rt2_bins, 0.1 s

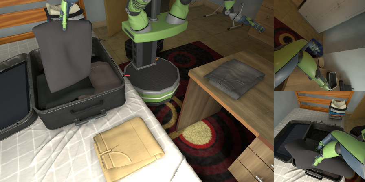R 407 -775 557, 25 -43 -87, -96 1 -28, 14, tips 14 11 148, 22 40 144, 4 41 144. L 602 493 352, 99 -6 -11, -1 -90 43, 118, tips 15 27 141, 23 -110 144, 6 -110 144. Camera 1287 -835 935, -63 32 -71, 46 89 0

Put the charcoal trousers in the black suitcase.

0 113 122 128 130 123 116 255 128 128 128 128 128 128 128 128 128 128 128 128 128 128 128 0 128 128 128 128 128 128 128 128 128
